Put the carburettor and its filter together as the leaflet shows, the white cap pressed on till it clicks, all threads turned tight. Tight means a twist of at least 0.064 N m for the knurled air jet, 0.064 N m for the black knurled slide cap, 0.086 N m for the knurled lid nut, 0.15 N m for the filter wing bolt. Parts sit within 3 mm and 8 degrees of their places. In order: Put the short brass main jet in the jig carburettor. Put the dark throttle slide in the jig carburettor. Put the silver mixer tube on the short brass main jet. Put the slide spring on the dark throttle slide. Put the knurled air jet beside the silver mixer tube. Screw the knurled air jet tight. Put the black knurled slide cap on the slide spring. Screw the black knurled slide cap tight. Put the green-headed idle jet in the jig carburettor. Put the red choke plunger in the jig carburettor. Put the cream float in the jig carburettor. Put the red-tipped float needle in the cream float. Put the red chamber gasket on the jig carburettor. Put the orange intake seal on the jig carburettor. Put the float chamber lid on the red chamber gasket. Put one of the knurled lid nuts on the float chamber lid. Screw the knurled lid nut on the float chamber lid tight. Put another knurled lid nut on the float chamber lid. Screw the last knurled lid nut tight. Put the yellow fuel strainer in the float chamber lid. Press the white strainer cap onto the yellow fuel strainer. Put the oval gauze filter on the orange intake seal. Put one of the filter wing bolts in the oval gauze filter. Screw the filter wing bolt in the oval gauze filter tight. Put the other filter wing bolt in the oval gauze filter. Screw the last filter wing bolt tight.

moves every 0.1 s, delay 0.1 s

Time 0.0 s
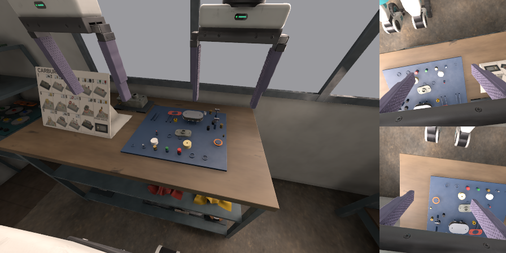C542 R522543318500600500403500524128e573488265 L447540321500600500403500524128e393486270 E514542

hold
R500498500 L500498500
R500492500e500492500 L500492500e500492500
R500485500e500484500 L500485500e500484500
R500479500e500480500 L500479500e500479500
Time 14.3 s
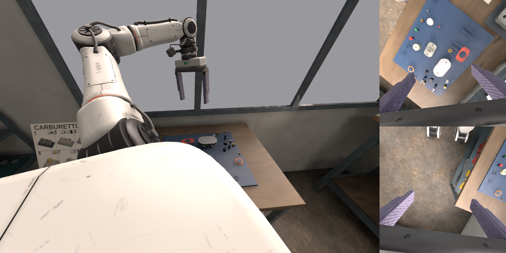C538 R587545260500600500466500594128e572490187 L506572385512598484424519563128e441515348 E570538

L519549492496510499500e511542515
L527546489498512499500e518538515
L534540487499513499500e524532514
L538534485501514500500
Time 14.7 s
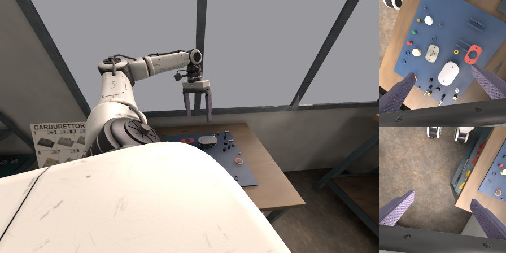C538 R587545260500600500466500594128e572490187 L514594382511596475435526571128e446533354 E570538

L541527485503515500500e532524511
Re500497499 L542521485504516500500e535516509
L542514487506516500500e534509507
L543507488508517499500e537505506
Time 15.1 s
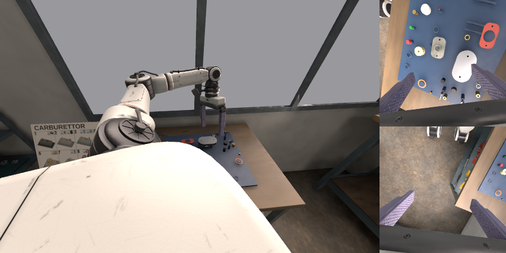C538 R587545260500600500466500594128e572490187 L531608375505597476453523585128e460544359 E570538

L539503490508515499500e534501504
L534499492508513500500e531497502
L530496494508512500500e526495500
L525495496508510499500e522494500
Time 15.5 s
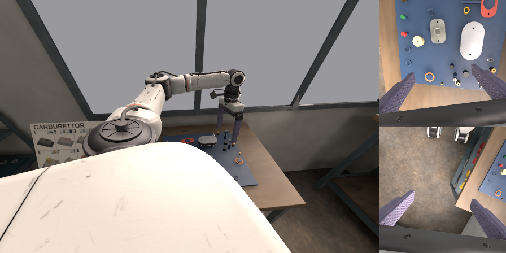C538 R587544260500600500466500594128e571490188 L549608370500599487474512596128e476544360 E570538

L520495497507508499500e517493500
L515495498506506500500
L510495499504504500500
L505498500
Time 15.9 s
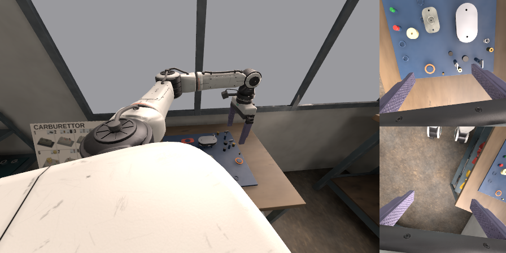C538 R587545260500600500466500594128e571490188 L558606369500600499487501599128e484542360 E570538

L502499500500501500500
hold
L500500500
hold
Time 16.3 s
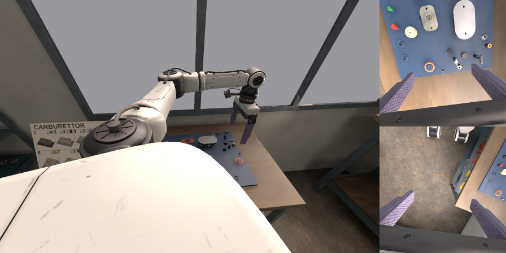C538 R587545260500600500466500594128e571490188 L560606369500600500490500599128e485541360 E570538

L501501500
L506502500500500499500
L513506500501501499460
L520517500501501500460
L523529499500501500460
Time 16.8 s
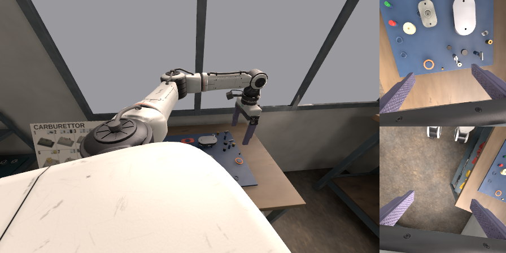C538 R587545260500600500466500594128e572490188 L564608369500600500490500600128e488542360 E570538

L520540500500501500460
L515545500500501499460e517512495
L509544500500501499460
L505538500501501499460
